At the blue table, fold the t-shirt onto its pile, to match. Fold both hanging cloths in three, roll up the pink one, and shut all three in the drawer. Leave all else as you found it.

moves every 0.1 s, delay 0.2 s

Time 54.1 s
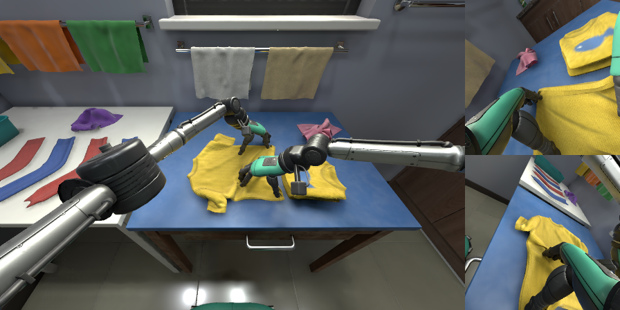C546 R523615324500600500408500539096t515488623i521601626m504606625r487607622l473601604e611537272 L523615370500600500407500463096t515512623i521395625m504394625r487393622l472397603e459557292 E500533

L500499497504498502500
L500499497503498502500
L501499497502497501500
L502499498502497501500m500501500
L503500497503498501500
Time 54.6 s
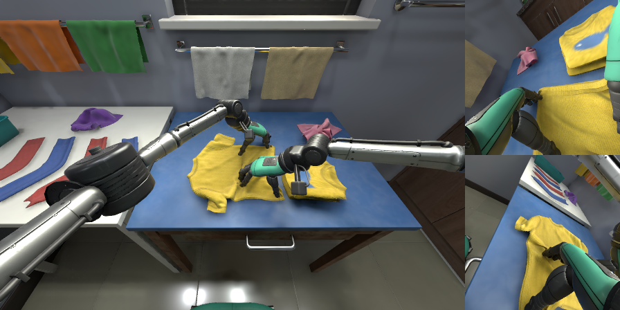C546 R523615324500600500408500538096t515488623i521601626m504606625r487607622l473601604e611537272 L523615370498600504408500460096t515512623i521395625m504393625r487393622l472397603e453558292 E500533

L504499497502498501500
L505499497502498501500
L506499498502498501500
L507500498502498501500
Rm501497501 L507500498502498501500
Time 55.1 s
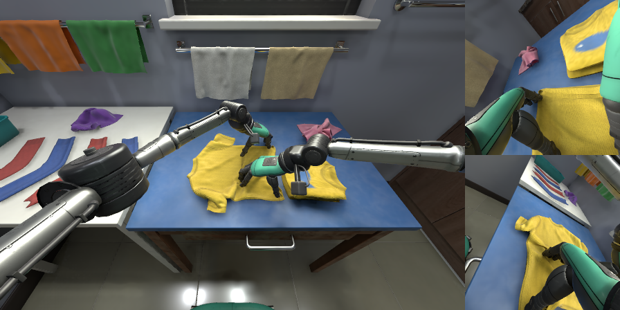C546 R523615324500600500408500538096t515488623i521601626m504606625r487607622l473601604e611537272 L525615368495600509410500456096t515512623i521395625m504394625r487393622l472397603e450559292 E500533

L509500497502498501500
L509500497502498501500
L511499498501498500500
L511499498501498500500
L511500498501498500500
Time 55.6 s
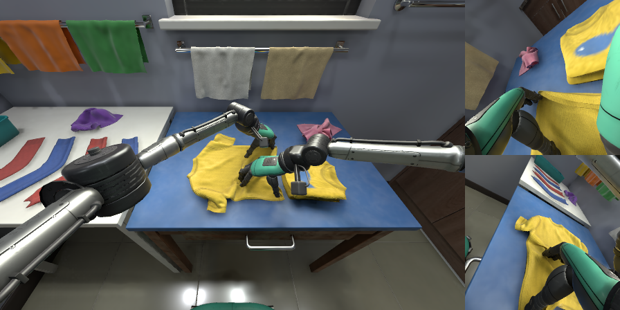C546 R523615324500600500408500539096t515488623i521601626m504606625r487607622l473601604e611537272 L528615367493599511412500453096t515512623i521395625m504394625r487393622l472397603e452559292 E500533

L511500498501498501500
L507500498
Rm500498500 L503500499
hold
R500502500500499499500
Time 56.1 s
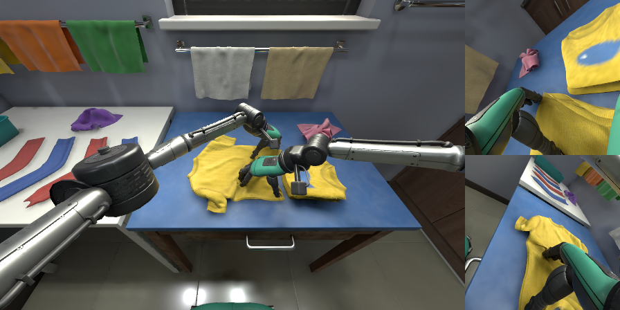C546 R523615324500600500408500539096t515488623i521601626m504606625r487607622l473601604e611537272 L533615366492599512413500450096t515512623i521395625m504394625r487393622l472397603e455559292 E500533

hold
hold
Rm500498501
R501499500 L498497500499499499500
R500494500 L495493499499498499500
R500489501 L492488498498497499500
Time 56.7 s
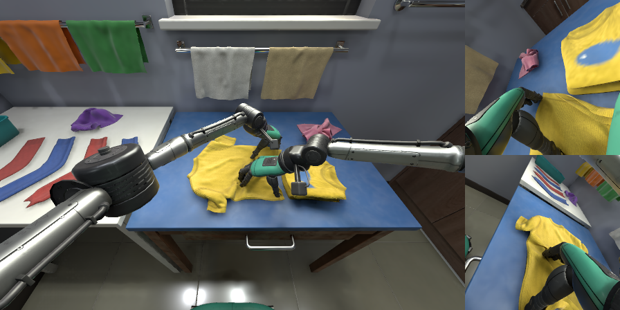C546 R523615324500600500407500538096t515488623i521601626m504606625r487607622l473601604e611537272 L533615366492599512413500450096t515512623i521395625m504394625r487393622l472397603e456559292 E500533

R499485502m500499500 L489485497498495499500
R499485502m500501500 L489485497497495498500e484492503
R499486501 L490486498498496499500e486493503
R500490500m500502500 L493490499498497499500e491495502
R500495500 L497495499
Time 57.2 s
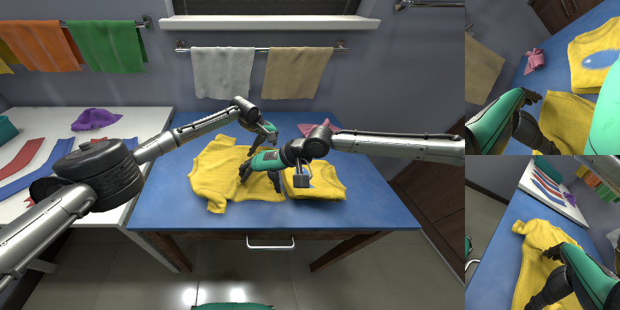C546 R523610325500600500407500538096t515488623i521601626m504605626r487607622l473602604e611536272 L530609365494599509417500445096t515512623i521395625m504394625r487393622l472397603e449557293 E500533

hold
hold
hold
R500500502t500505502i500497500m500494500r500494500l500494503 L489499496500495500500
R501500505t500511502i500492500m500489500r500489500l500490505 L479498493499490499500
R501500506t500511501i500492499m500489499r500489500l500489505e498497502 L473497492499488499500
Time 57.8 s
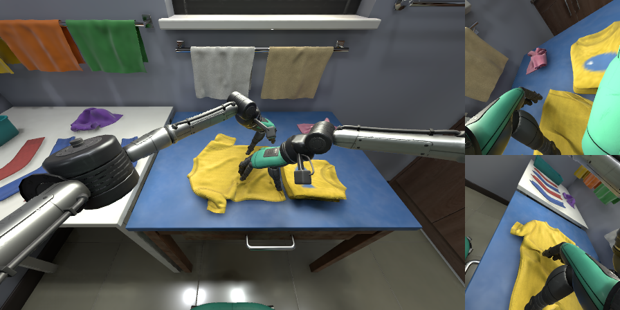C546 R523608325500600500407500538096t515488623i521601626m504606626r487607622l473602604e611535271 L528607365495600507418500443096t515512623i521395625m504394625r487393622l472397603e447556293 E500533

R501500506501500500500t500512500i501495498m500489499r500489500l500489502 L474497492498488499500
R502499506t500510500i501493499m500488500r500489500l500488501 L475498492498489499500
R502500506501500499500t500511500i500489500m500488500r500489500l500489500 L476499492498489499500
R501500506t500511500i500487500m500488500r500489500l500490500 L476498493499489499500
R500500506t500510500i500488500m500488500r500488500l500489500 L476498494499489499500
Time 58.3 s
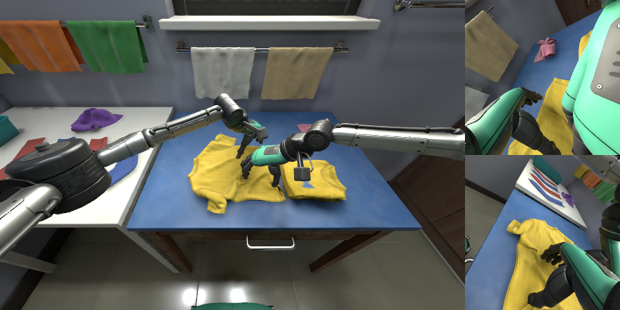C546 R524608328500600501407500538071t515504625i521590625m504589625r487590622l473583610e610535273 L516606361496600504430500428096t515512623i521395625m504394625r487393622l472397603e433557292 E500533

R501499505501500500500t500510500i500488500m500488500r500488500l500489500 L477498494499490499500
R501499505t500510500i500488500m500488500r500487500l500489500 L478498493499490499500
R502500505t500510500i500488500m500488500r500487500l500492500 L479499493499491499500
R501500504t500511500i500488500m500488500r500487499l500494500 L480500494499491499500
R501500504501500500500t500512500i500495500m500495500r500494499 L481499494499491499500e484497494
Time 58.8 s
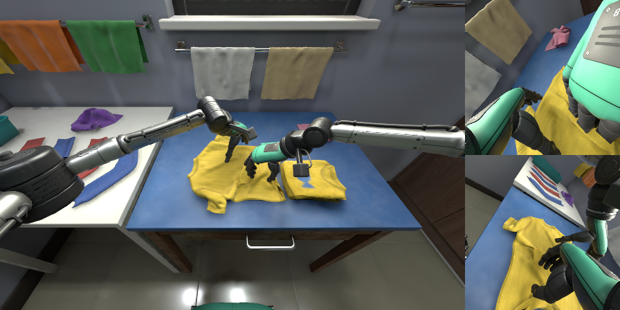C546 R524608330501600502407501538038t515518625i521572625m504572625r487573622l472568610e610535273 L506605358497600502443500418096t515512623i521395625m504394625r487393622l472397603e422558288 E500533

R501500504t500508500i500495500m500495500r500495500 L481499494499492500500
R502500504t501509497i500494498m500496499 L481499494499492500500
R502500504501500499500t500503500i500498500m500498500r500499500 L482500494499492499500
R501499504t500508498i500497499m500498499r500499500 L483499495500493499500
R501499504t501516494i499493497m500497498 L484499495500494500500
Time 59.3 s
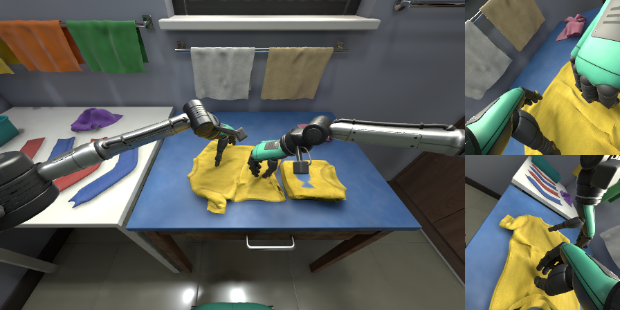C546 R525608333501600503407500538007t515535624i521557625m504558625r487558622l472560610e609535274 L495605355499600500458500409096t515512623i521395625m504394625r487393622l472397603e414557285 E500533

R501499504t500501500i500499500m500499500 L485499496499494500500
R501500503t500494502i500503501m500501501 L485500496499494500500
R500500503501500500500 L486500496500494500500
R501500503t500496501 L486500495500494500500
R501500503 L487500496500495500500
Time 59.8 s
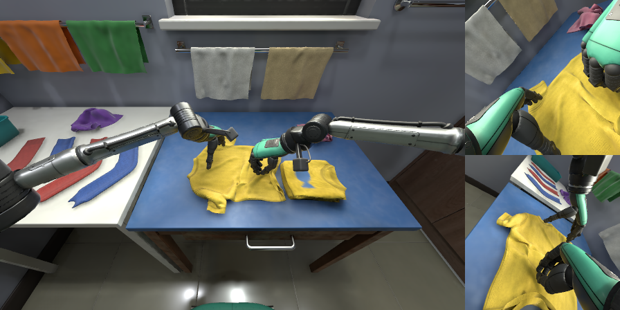C546 R525608335502600504407501538000t515541623i521555625m504556625r487557622l472560610e608535274 L486604352500600500469500405096t515512623i521395625m504394625r487393622l472397603e408558281 E500533

R501501503 L487502496500496500500
R501502503 L489504497500496500500
R501503503501500500500 L489506497500496500500
R501504502 L490508497500496500500
R501505502501500499500 L490509497500496500500
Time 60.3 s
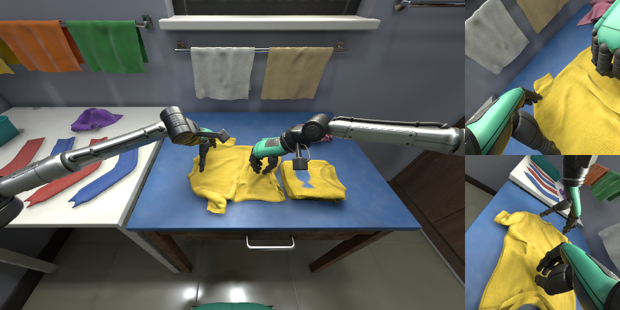C546 R526609337502600504407500538005t515537624i521557625m504557625r487557622l472560610e608536275 L480605350500600500477500403096t515512623i521395625m504394625r487393622l472397603e403558278 E500533

R501505502 L490510497499497500500
R501505502 L491510497500497500500
R501506502 L492511497500497500500
R501506501 L493510497
L495507499e497499498
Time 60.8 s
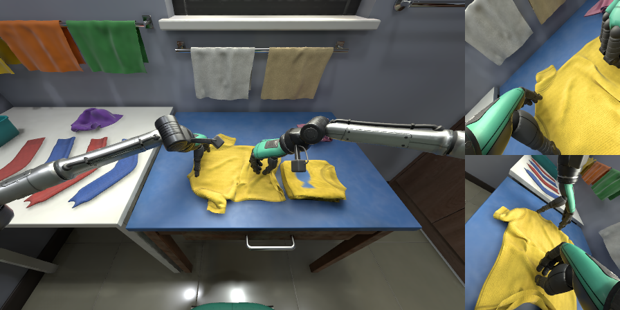C546 R526611338503600505407501538005t515537624i521557625m504557625r487557622l472560610e608537275 L475609349500600499483499401096t515512623i521395625m504394625r487393622l472397603e401560275 E500533

R500501500
hold
hold
hold
R500500500 L500502499
R500502500 L500503499
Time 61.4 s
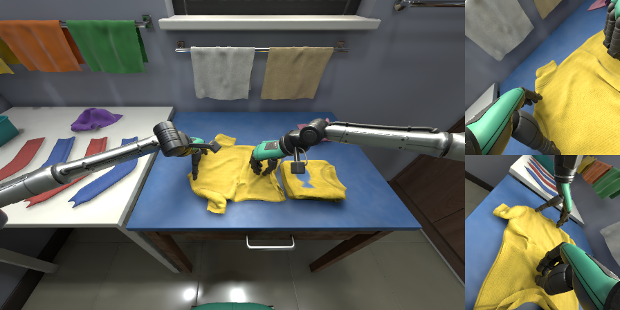C546 R527613338503600505407501538005t515537624i521557625m504557625r487557622l472560610e607538276 L473613349500600500485500401096t515512623i521395625m504394625r487393622l472397603e399560274 E500533

R500503500 L500505500
R500504500 L500505500
R500503500 L500506500
R500503500 L500504500
L500503499
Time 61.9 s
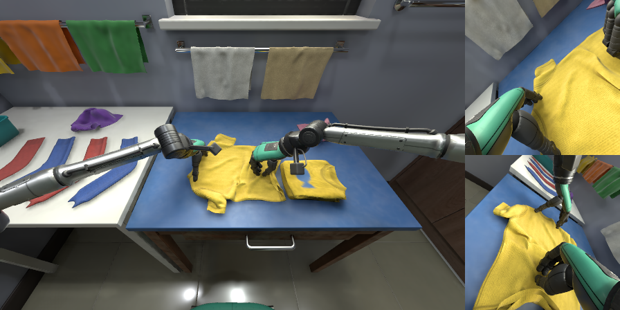C546 R527614338503600506407501538005t515537624i521557625m504557625r487557622l472560610e607538276 L473615349500600500485500401096t515512623i521395625m504394625r487393622l472397603e400560274 E500533

hold
R500500500
L500502500m501500500
hold
Lm501500501
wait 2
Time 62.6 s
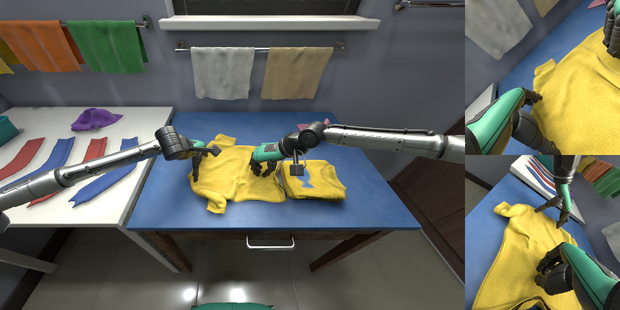C546 R527615339503600506407501538005t515537624i521557625m504557625r487557622l472560610e607539276 L473615349500600501485501401096t515512623i521395625m504393625r487393622l472397603e400561274 E500533

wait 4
R500495500500502500500t500494500i500506500m500507500r500506500l500506500e500494500
R500491499500503500500t500488500i500512500m500512500r500508499l500508500e501492499 L499503500
R500489498499504501500t500488500i500512500m500512500r500509499l501508500e502492498 L497503500
R500490498499504501500r500508500l500508500 L496503499
R500491498499504501500 L496503500
R500492498499505500500 L496503500m499501500
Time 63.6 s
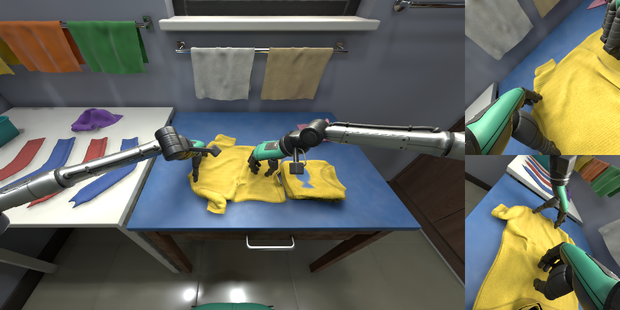C546 R527613338503600506408501540021t515529624i521565625m504565625r487563621l472566610e607536276 L473615349500600501485501401096t515512623i521395625m504394625r487393622l472397603e400561274 E500533

R500493497499505500500 L494503500
R500493497499506500500r500501500 L494503499m498502500
R501493496499506500500 L493503499
R501493496499506500500 L493502499499499501500
R501493495499507501500 L493502499
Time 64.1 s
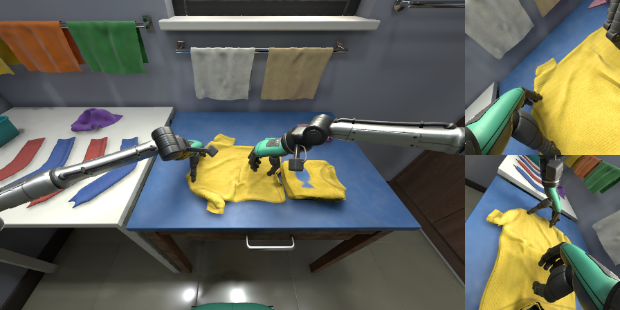C546 R527608337502600503413500549031t515524624i521570625m504570625r487570621l472573610e609534274 L471616349500600501485501401096t515512623i521395625m505393625r487393622l472397603e398561273 E500533

R501493495499507501500 L493502499498499500500m499502501
R502494494499507501500 L492502500498499500500
R502494495500508500500 L491503500499498500500i499498499m499503501
R502494494500509500500 L491503499i500498499
R502494493499509500500 L491503499
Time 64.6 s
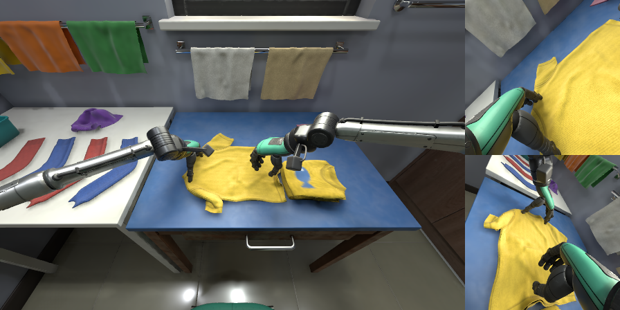C546 R527605334501600502418500558032t515524624i521570625m504570625r487571622l472573610e611532272 L468615349500600500486500401096t515512623i521395625m504393625r487393622l472397603e397560272 E500533

R503495493499509500500e504495495 L490503499
R503495493499509500500e504495495 L490503499498499500500
R502496492499509500500e504497495 L489503499498498500500i500496499
R502496492499510500500e505499494 L488503500
R503496492500511500500e506499493 L488503499499498500500i500496498m498502501
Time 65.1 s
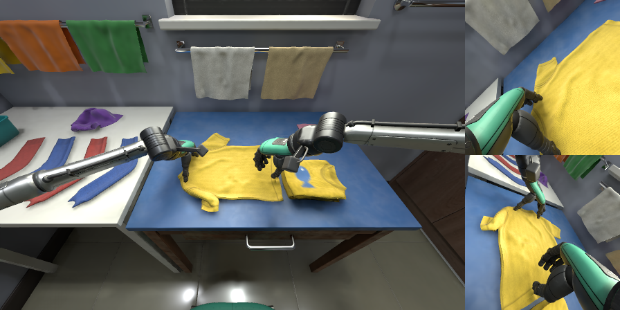C546 R529602330501600501430500571032t515524624i521570625m504570625r487571622l472573610e613529269 L464615349500600501487501401096t515512623i521397625m504394625r487393622l472397603e394560269 E500533

R503496491500511500500 L488503499i500499500
R503497491500511501500 L488503499499498501500i500501500
R503497491499512501500 L487503500498498501500m499503501
R504498490499512500500 L486503499498498500500
R504498489500512499500 L486503499498498500500
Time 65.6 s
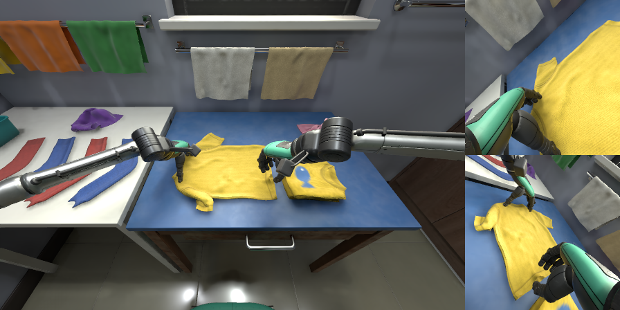C546 R530600326500600500444500583032t515524624i521570625m504570625r487571621l472573610e616530266 L459615349500600501489501401096t515512623i521393624m503393625r487393622l472397603e392559267 E500533

R504499489500513500500 L486503499
R504499489500513500500 L486503499499498500500
R502500493500508500500 L490503499m500503501
hold
hold
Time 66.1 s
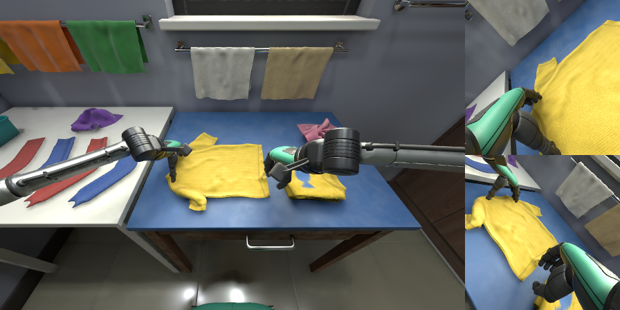C546 R532599321500600500464500593032t515524624i521570625m504570625r487571621l472573610e617531263 L453615349500600501492501400096t515512623i521394624m503394625r487393622l472397603e389558264 E500533

hold
hold
R499500500500499500500 L499498498498501500500
R498501500500497500500 L500492497498502500500
R498502501499496500500 L501486497499503500500e497491500
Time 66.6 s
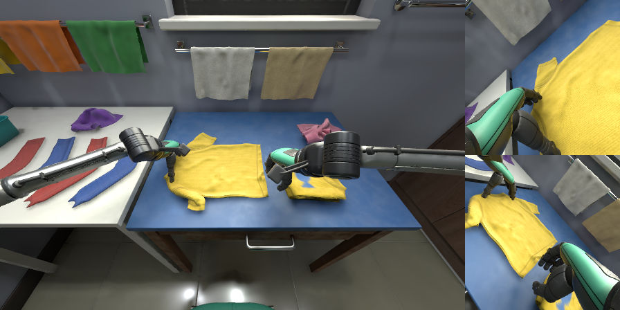C546 R532599320500600500466500594032t515524624i521570625m504570625r487571621l472573610e617531263 L452615348500600501492501400096t515512623i521394624m504394625r487393622l472397603e389557264 E500533

R498502501500495500500 L502482497499503500500m500499499
R498502500500495500500 L502482497500503500500
R498502499500496500500 L502485497500503500500m500498499
hold
hold
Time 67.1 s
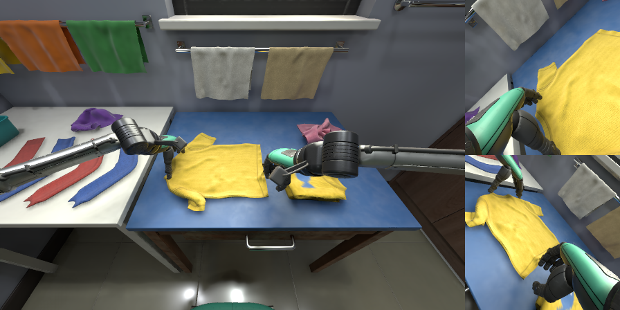C546 R531600320500600499459500591032t515524624i521570625m504570625r487571621l472573610e617531263 L452608347500600500487500401096t515512623i521394624m504395625r487393622l472397603e388554263 E500533

L500499500
hold
hold
hold
R500500500500498500500t500502500i500499500m500498500r500498500l500498500 L504497493500506501500t500497501i500508502m501503500r500503500l500503502
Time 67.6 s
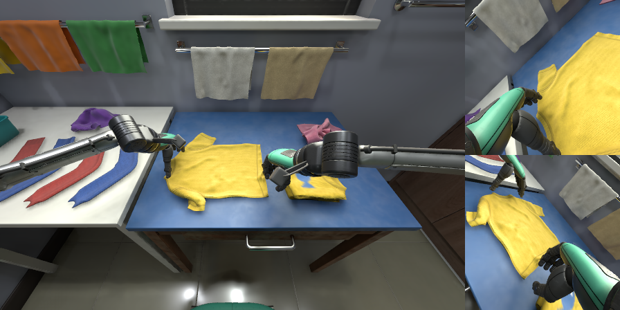C546 R531600320500600499458500591032t515524624i521570625m504570625r487571621l472573610e617531263 L453607346500600500486500401096t515512623i521394624m503394625r487393622l472397603e387553263 E500533

R500500500500497500500t500504500m500499500 L508495485500512502500t500492501i500514501m501509500r500509500l500507504
R499500500500497500500t501511498i500496499m500497499 L511494481500514502500t500489501i500515501m500513500r500512500l500510505
R499501500500497500500t500501500i500500501m500499500 L511494481501514502500t500488500i500512500m500513500r500512500l500510504
R499501501500496500500t500497501i500500501 L511495482501514502500t499488500i500512500m500512500r500512500l500510503
R499501501500496500500m500501501 L510496482500514502500t499487500i500512500m500512500r500512500l500510501
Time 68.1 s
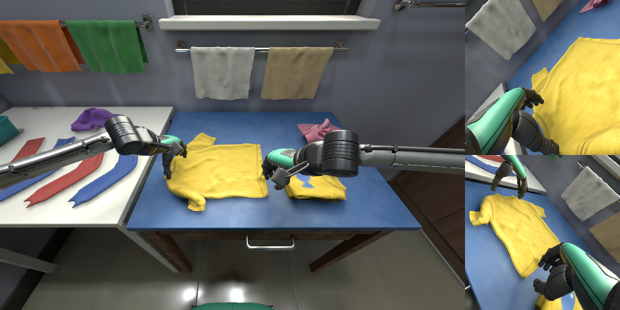C546 R531600320500600500455500589022t516530623i521568625m504568625r487569621l472571610e618531263 L456605341497600500471500404080t516503624i521410625m504405625r487404622l472406607e386553261 E500533

R499501500500497500500 L510496483500514502500t500486500i500512500m500512500r500512500l500512500
R499502500500497500500t500499500e499498501 L509496483501513502500t500488500i500512500m500512500r500512500l500511500
R499502500500497500500e499497501 L510497484501513501500t500490500i500505500m500512500r500512500l500510500
R499501500500496500500 L509498484500513501500t500491500i500504500m500505500r500505500l500505500
R499501500500497500500 L509498485500513501500t500497500m500505500r500505500l500503500
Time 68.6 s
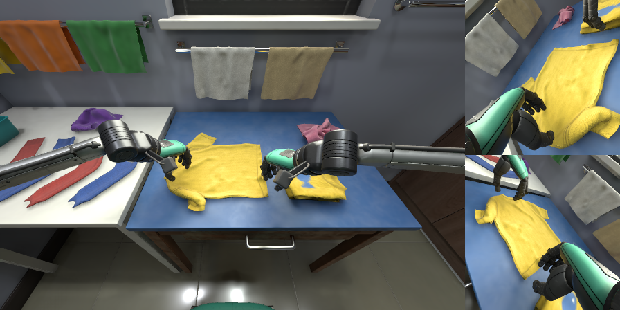C546 R531601320500600499450501586028t515525625i521569626m504569626r487569621l472571610e617531263 L461603332494600504449500414042t515483624i521429625m504424625r487423622l472424609e384551258 E500533

R499502501500497500500 L509498485501513502500t500497500r500503500
R498502501500497500500 L508498486501512501500t500498500i500502500m500501500
R498502500500497500500 L508499487501512501500t501489498i500507499m500503500
R499502500500497500500 L507499488501512501500t500498500i500501500m500501500
R499502500500497500500 L507500488501512501500i500498500
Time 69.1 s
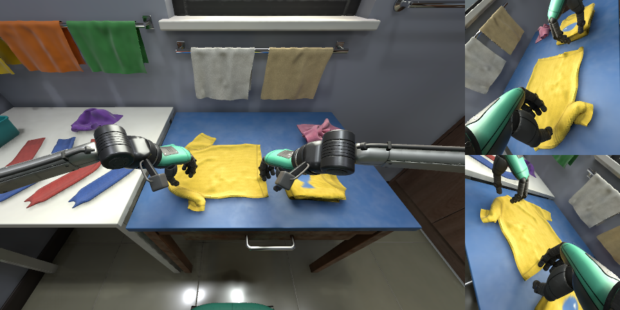C546 R530602321500600499445501583028t515525625i521569626m504569626r487569621l472571610e617531264 L465602325493600507431500427030t515476624i521432625m504431625r487430622l472428609e382550256 E500533

R499502500500497500500 L507500488501512501500m500499500
R498503500500497500500 L507500489501512501500
R498503500500497500500 L506499490501512501500t500501500
R498502500500497500500 L506499491501511501500
R499502501500497500500 L506500491501511500500
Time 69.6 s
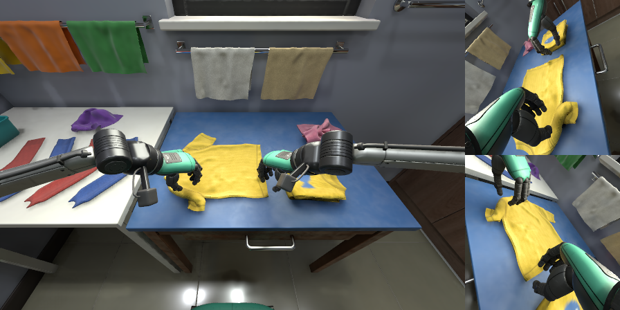C546 R529604321500600499441501581028t515525625i521569626m504569626r487569621l472571610e617531265 L469602320492599510419500442028t515475624i521431625m504431625r487430622l472428609e382550255 E500533

R499502501500497500500 L506501491501511500500
R498503500 L505502492501511500500
R498503500500498500500 L505503492502511501500e500497501
R498503500500497501500 L505504493502510501500
R498503501500497501500 L505504493501510500500
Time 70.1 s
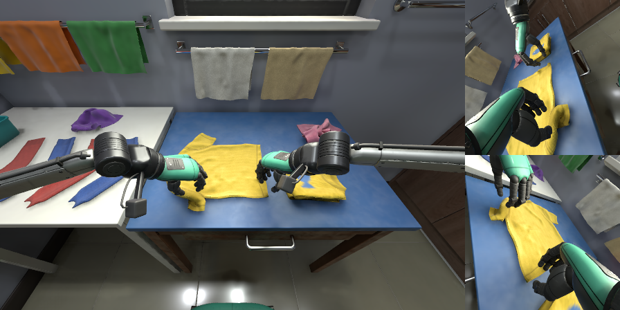C546 R528605321501600499437501578028t515525625i521569626m504569626r487569621l472571610e616532266 L472602316494599514409500459029t515475624i521431625m504431625r487430622l472428609e382550255 E500533

R498504501500498500500 L505505493501510500500
R497504500500498500500 L504506493501510500500
R497504500500497500500 L504507494501510500500
R498504500500497500500 L504507495501509500500
R498505500 L504508495501509500500
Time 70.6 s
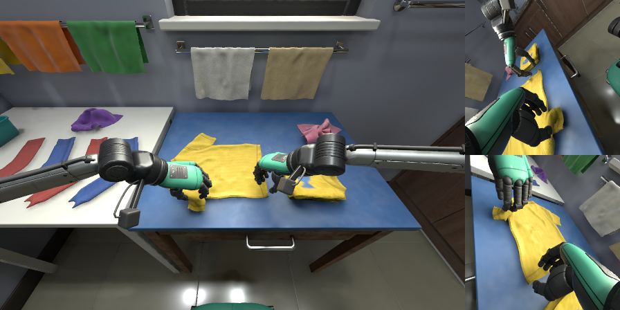C546 R527607321500600499433501575028t515525625i521569626m504569626r487569621l472571610e615532267 L474605312496598518403500478029t515475624i521431625m504431625r487430622l472428609e382550255 E500533

R498505500501498500500 L504508495501509500500
R497504501501498500500 L503509496501509500500
R497504501500498500500 L502508497501508500500
L501505498501505500500
hold
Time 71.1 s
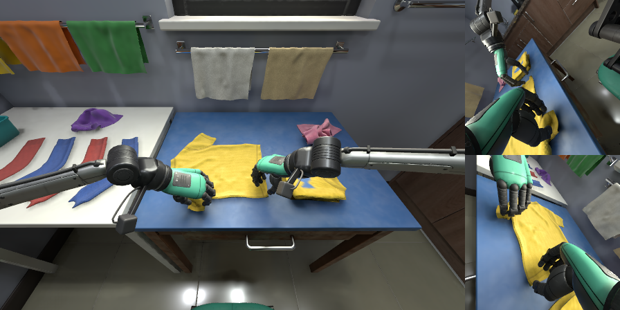C546 R526610322500600500431500572028t515525625i521569626m504569626r487569621l472571610e614533268 L476609310498598520400500492029t515475624i521431625m504431625r487430622l472428609e383551256 E500533

L501500499500501500500
hold
L500500500
hold
R500501500
R500502500 L500502500
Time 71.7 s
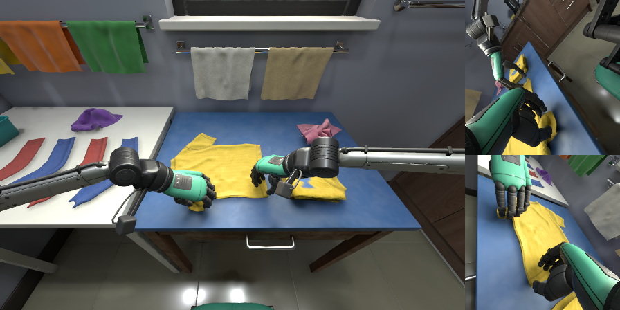C546 R526610322500600499430501571028t515525625i521569626m504569626r487569621l472571610e614533269 L477611309499598521400500497029t515475624i521431625m504431625r487430622l472428609e383552257 E500533

R500504500 L499504500
R499506500 L499506500500500499500
R499507500 L499506500
R499506500 L499506500
R500506500 L499506500500500499500
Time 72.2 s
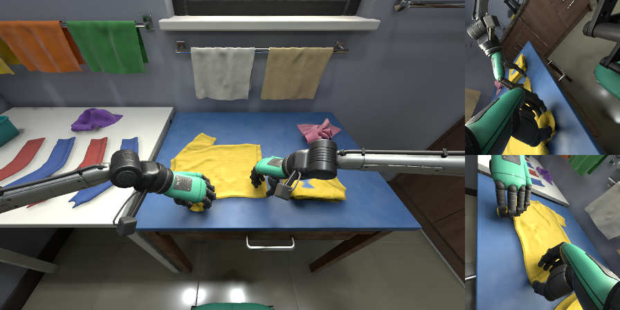C546 R525612322500600499430501571028t515525625i521569626m504569626r487569621l472571610e613534269 L476612310500598521400500497029t515475624i521431625m504431625r487430622l472428609e383552256 E500533

R500507500501499501500 L500506500
R499506501e499500502 L500506500
R499505501 L500504500
L499503500500500499500
R500502500
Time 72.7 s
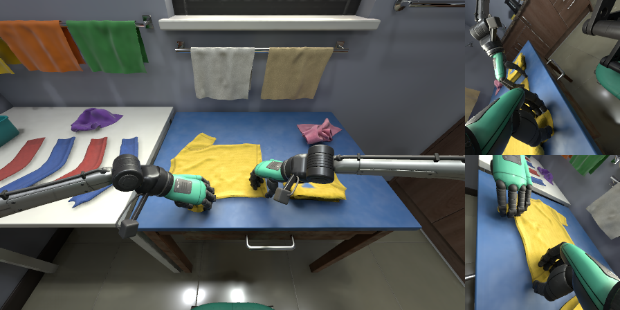C546 R525615322499600500429499571028t515525625i521568626m504568626r487569621l472571610e613535270 L476615310501598521400502497029t515475624i521432625m504431625r487430622l472428609e383553256 E500533

hold
Lt501500500
hold
Rt500504500i500496500m500497500r500497500l500497500
Rt500506500i500494500m500495500r500495500l500494500 L499503499
Ri500494500m500495500r500495500 L498503497
R501502499t500505500i500494500m500495500r500495500l500494500 L497503496
Rt500505500i500493500m500495500r500495500l500494500 L497503494t502501501i501500501
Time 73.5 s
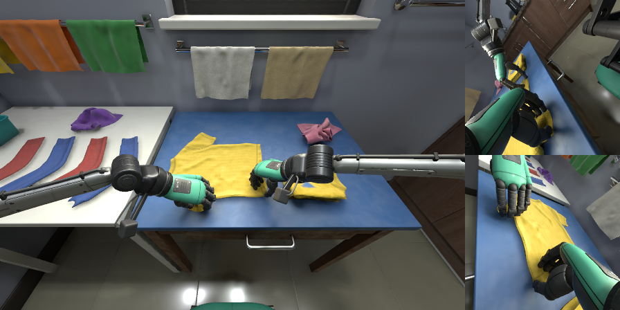C546 R525615322499600501429499571025t515527625i521566626m504566625r487567621l472569610e613535270 L476615310502598521400503497029t514475624i521431625m504431625r487430622l472428609e383553256 E500533

Rt500505500i500493500m500495500r500495500l500494500 L497503494
Rt500505500i500493499m500495500r500495500l501493499 L497503493
Rt500506500i500492499m500495500r500495500l501493499 L496503492t502502501
R500502499t500506500i500493499m500495500r500495500l500494500 L496503492t503502500
Rt500506499i500494499m500495500r500495500l500496500 L495504492
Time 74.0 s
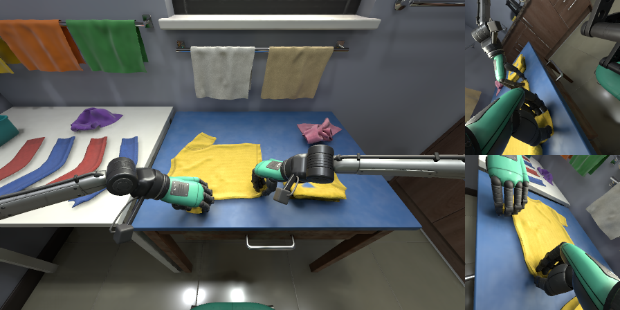C546 R525615322499600501429499571007t515535625i521556626m504557625r487558622l472558609e613535270 L475615308502598521400503497029t514475625i521431626m504431625r487430622l472428609e381553253 E500533

Rt500508499i500494498m500495500r500495500l500495500 L496504492i501501499
Rt500504499m500494499r500495500 L496504492
R501503498i500498499m500494499r500495500 L496503492
R501503498t501518494i499491497m500496498 L496503493i500501500
Rt503532486i498484493m501493495 L497503494
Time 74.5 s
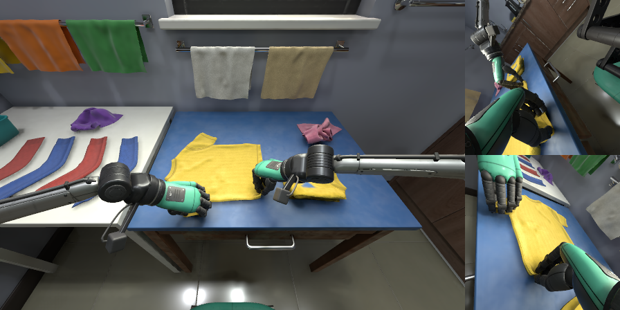C546 R525615322499600501429499571000t515537626i522552626m504552626r487551622l472550609e613535270 L474615304502598522400503497029t515475624i521431625m504431625r487430622l472428609e380552250 E500533

Rt505542477i497478489m501490493 L497503495
Ri497478489m501489494 L497503495
Rt505540478
Lt503502501
Li499500500
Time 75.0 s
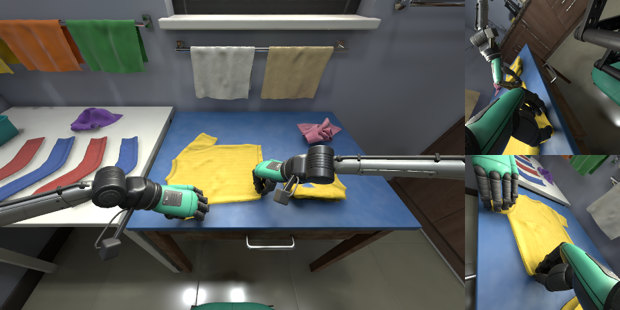C546 R525615322499600501429499571000t515540625i521552626m502551625r487547622l472549609e613535270 L472615302502598521400503497028t515475624i521432625m504431625r487430622l472428609e379551248 E500533

hold
L499503499i499499500
L499503500497500500500t501496500i500504500m500505500r500505500l500505500
L500503501493500500500t501495500
L500503502491500500500t501495500i501505500m500505500r500505500l500505500
L500503502491500500500t501495500i500505500m500505500r500505500l500505500
L500503502493500500500t501495500i500505500m500505500r500505500l500506500
